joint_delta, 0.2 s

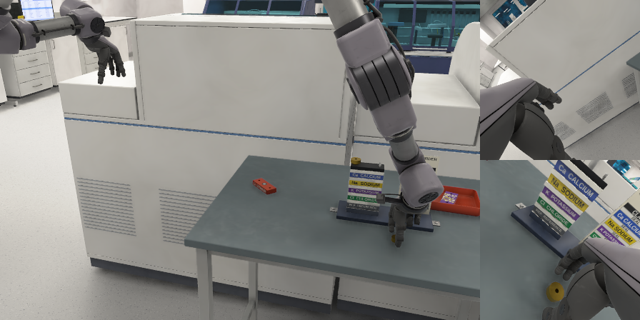R joints -16 30 58 89 -20 -67, 239 -497 23, 0 0 -100, 100 7 0, 51, tips 15 14 124, 23 80 125, 5 80 125, -11 40 66, -27 38 59. L joints -21 44 126 25 -62 28, 397 396 360, 0 0 -100, -100 0 0, 96, tips 15 12 123, 26 -105 124, 5 -106 125, -16 -106 122, -40 -102 103. Torso joints 789. Base. Camera -785 -368 628, 89 26 -38, 27 -96 -1

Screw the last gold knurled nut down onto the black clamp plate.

R516498470536494455480t500511500i499489500m500489500r500500500l500500500 B500500500
